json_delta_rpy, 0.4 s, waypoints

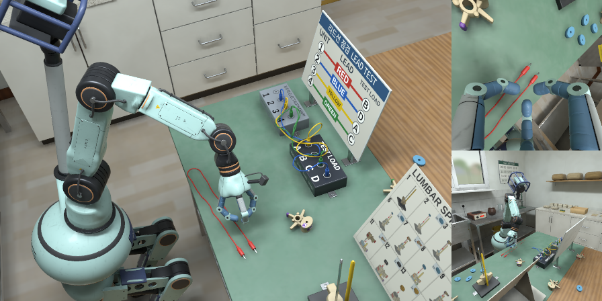R 380 -310 82, -1 -52 -85, -88 -41 26, 25, tips 0 -21 133, 18 10 133, -18 11 133. Base. Camera 178 -1123 1322, 15 65 -74, 94 -32 -10

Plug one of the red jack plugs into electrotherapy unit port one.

{"arm": {"position": {"x": -3.0, "y": -50.8, "z": -66.2}, "rotation": {"roll": 0.0, "pitch": 0.2, "yaw": -14.0}, "thumb": {"thumb_x": 0.0, "thumb_y": 0.1, "thumb_z": -0.5}, "index": {"index_x": -0.1, "index_y": 0.0, "index_z": 0.1}, "middle": {"middle_x": -0.1, "middle_y": -0.5, "middle_z": 0.3}}, "base": {"forward": 0.1, "left": 0.0, "turn_left": 0.0}}
